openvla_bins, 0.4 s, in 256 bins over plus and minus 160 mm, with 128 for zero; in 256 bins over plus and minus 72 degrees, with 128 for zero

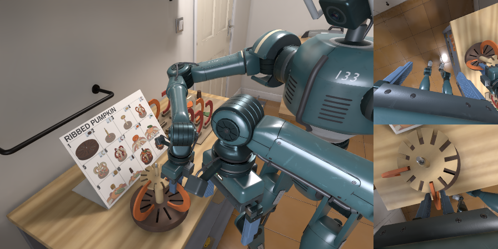R -34 193 762, -10 80 59, 51 -47 72, 24. L 76 168 463, 1 84 54, -49 -47 73, 110. Base. Camera 719, -1 -84 -54

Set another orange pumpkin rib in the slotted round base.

128 122 124 128 128 128 55 128 128 128 128 128 128 255 128 128 128
